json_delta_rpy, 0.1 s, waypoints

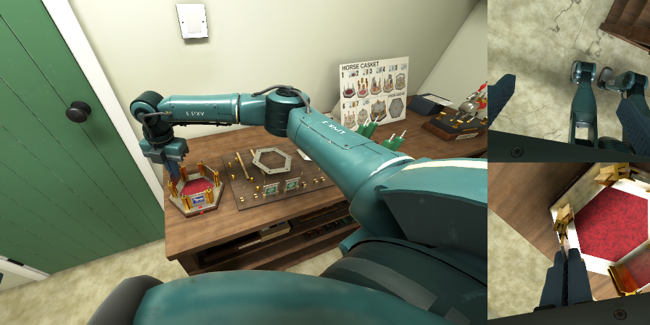R 529 -39 90, -1 1 -100, -65 -76 0, 2. L 304 263 233, 1 0 -100, 0 -100 0, 110. Base. Head -29 43. Camera 101 -41 485, 63 -36 -69, -49 -87 0

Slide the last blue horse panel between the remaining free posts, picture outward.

{"right": {"position": {"x": 0.0, "y": 0.0, "z": -2.6}, "rotation": {"roll": -0.1, "pitch": -0.6, "yaw": 0.7}, "grip": 0.00}, "left": {"position": {"x": -0.9, "y": 0.6, "z": 0.0}, "rotation": {"roll": -0.3, "pitch": 0.4, "yaw": 0.0}}, "base": {"forward": -0.2, "left": -0.2, "turn_left": 0.0}, "head": {"pan": 0.9, "tilt": 0.1}}
